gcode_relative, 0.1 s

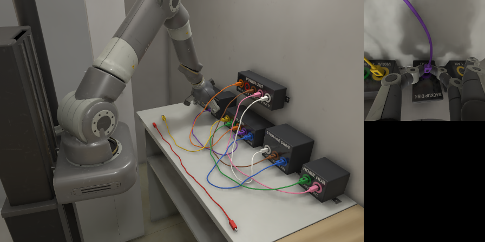R 575 465 51, 47 24 -85, -27 96 12, 9, tips 0 -11 172, 30 107 171, 0 21 179, -30 126 155. Camera 123 -699 648, 22 85 -47, 97 -25 0

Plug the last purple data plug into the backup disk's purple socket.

G91 G1 X0.0 Y0.0 Z0.0 A0.0 B0.0 C0.0 S0.5
